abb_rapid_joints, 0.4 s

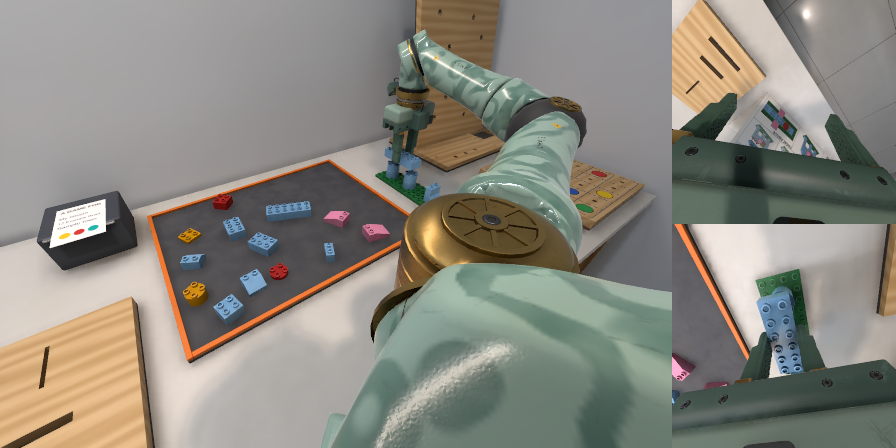R joints 110 116 -77 76 -137 126 -44, 238 -742 81, 0 -1 -100, -65 -76 1, 31. L joints 151 29 -100 98 163 -116 106, 510 110 236, 1 0 -100, 0 100 0, 110. Torso joints 111. Base. Head -73 39. Camera 207 -82 389, 23 -74 -64, -96 -29 0
T_ROB_R: MoveAbsJ [109.8,115.9,-77.1,75.7,-136.8,125.9,-44.4], vmax, fine, tool0;
T_ROB_R: g_MoveTo 30.6;
T_ROB_L: MoveAbsJ [151.0,28.6,-100.2,97.9,163.4,-115.9,106.3], vmax, fine, tool0;
T_ROB_L: g_MoveTo 110.0;
Set_torso [111.2];
Set_base [0.0,0.0,0.0];
Set_head [-72.9,39.4];

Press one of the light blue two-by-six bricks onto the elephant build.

T_ROB_R: MoveAbsJ [110.4,116.5,-78.0,75.6,-136.4,124.7,-44.8], vmax, fine, tool0;
T_ROB_R: g_MoveTo 20.7;
T_ROB_L: MoveAbsJ [151.0,28.6,-100.2,97.8,163.5,-116.0,106.4], vmax, fine, tool0;
Set_base [-0.1,-0.1,0.0];
